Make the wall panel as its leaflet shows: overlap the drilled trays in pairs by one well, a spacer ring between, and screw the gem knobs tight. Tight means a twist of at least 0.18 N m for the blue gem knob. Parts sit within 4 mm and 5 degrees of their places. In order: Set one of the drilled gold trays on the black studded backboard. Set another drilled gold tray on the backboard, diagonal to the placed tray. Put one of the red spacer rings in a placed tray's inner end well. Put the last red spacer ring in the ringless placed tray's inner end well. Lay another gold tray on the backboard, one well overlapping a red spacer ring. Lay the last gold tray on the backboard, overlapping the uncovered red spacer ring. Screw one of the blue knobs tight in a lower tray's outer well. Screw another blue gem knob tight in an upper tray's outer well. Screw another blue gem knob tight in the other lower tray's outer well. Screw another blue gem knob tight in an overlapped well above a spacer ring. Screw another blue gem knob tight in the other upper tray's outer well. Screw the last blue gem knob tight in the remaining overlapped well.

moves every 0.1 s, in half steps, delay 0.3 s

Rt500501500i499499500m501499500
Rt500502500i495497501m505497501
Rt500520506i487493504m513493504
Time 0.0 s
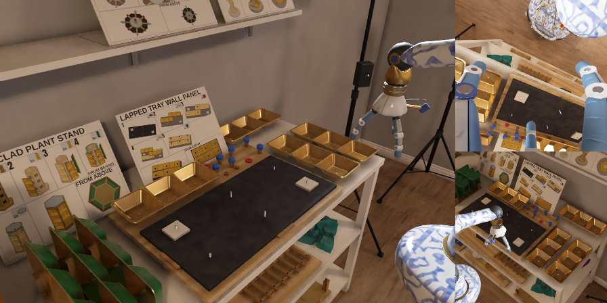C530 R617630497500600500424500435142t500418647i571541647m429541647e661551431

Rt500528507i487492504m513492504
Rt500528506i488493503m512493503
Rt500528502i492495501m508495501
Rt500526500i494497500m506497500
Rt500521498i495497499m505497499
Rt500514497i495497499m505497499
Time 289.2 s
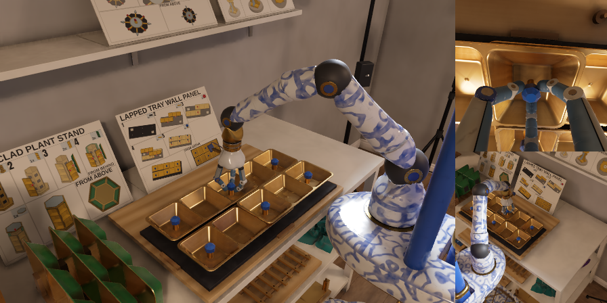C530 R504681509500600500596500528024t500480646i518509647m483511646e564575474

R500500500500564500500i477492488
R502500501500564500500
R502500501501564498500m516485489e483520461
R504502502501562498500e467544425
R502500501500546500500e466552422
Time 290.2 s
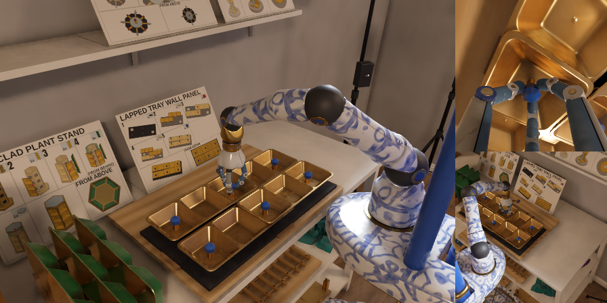C530 R504681509500600500573500432024t500480646i519507646m485512645e556586455

R502498501500502500500
Rt501515494i479493490m516487491
Rt500507497i490498496m506493496
Rt500499500i500501500m500499500
Ri501501500m499500500
R500500500t500499500i501501500m499500500
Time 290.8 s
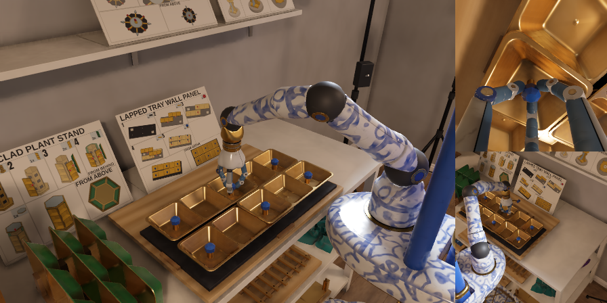C530 R504681509500600500576500436025t500480646i519508647m483512646e557583458

Rt500498500i501501500m498501500
Rt500496500i503502500m497501500
Rt500490500i508507500m490504500
Rt500486500i512509500m487506500
Ri510508500
hold
Rm497501500
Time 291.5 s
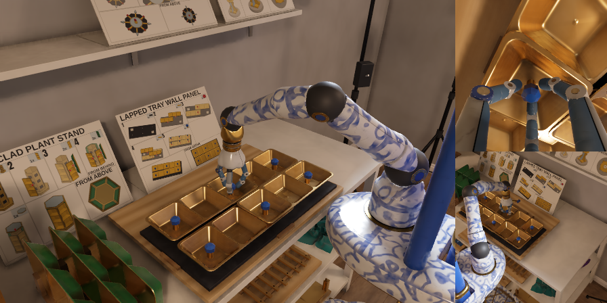C530 R504681509500600500576500435036t500473647i523511647m479514646e557584458

hold
R500486500
R500466500
R502450501500490500500e513484495
R502446501500478500500
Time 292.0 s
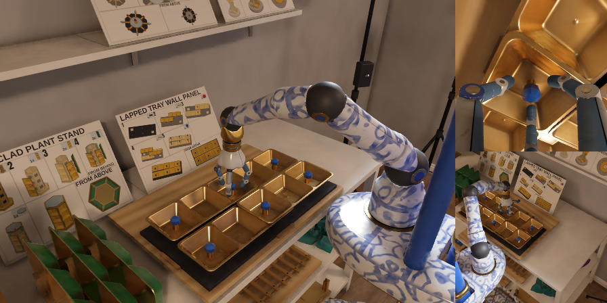C530 R504681509500600500576500435059t500462647i533519647m468519646e557584458

R500446500500454500500
R500444500500428500500
R500438500500414500500
R500436500501410498500
R500436500501412498500
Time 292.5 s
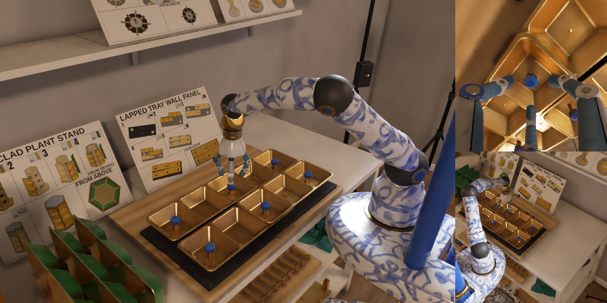C530 R504669509500600501586500450059t500462647i533519647m467519646e562578458

R500436500500416500500
R500448500500430500500
R500464500500450500500
R499480502498474499500
R500492500498492499500
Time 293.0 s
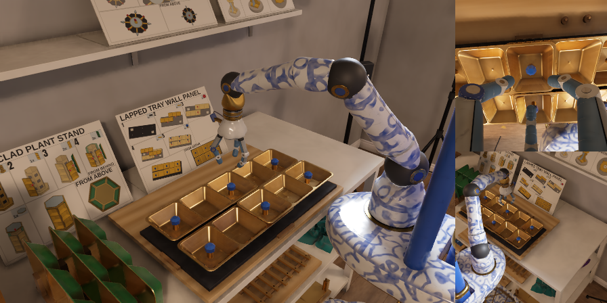C530 R504652509500600501596500527059t500462647i533519647m467519646e570570464

R500500500
hold
hold
hold
hold
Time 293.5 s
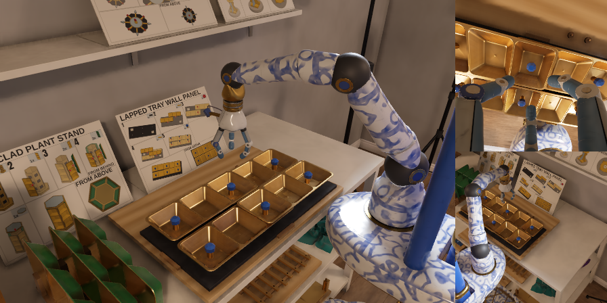C530 R504647509500600500587500549059t500462647i533519647m467519646e571569466

hold
hold
hold
hold
hold
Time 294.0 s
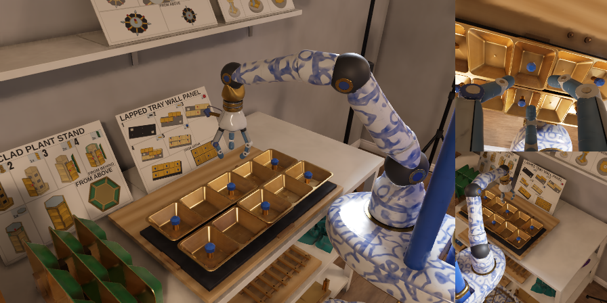C530 R504647509500600500587500549059t500462647i533519647m467519646e571569466

hold
hold
hold
hold
hold
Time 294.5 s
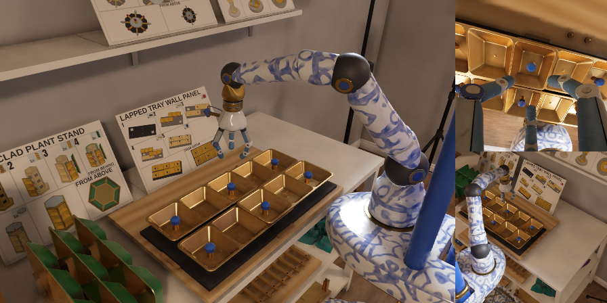C530 R504647509500600500587500549059t500462647i533519647m467519646e571569466

done
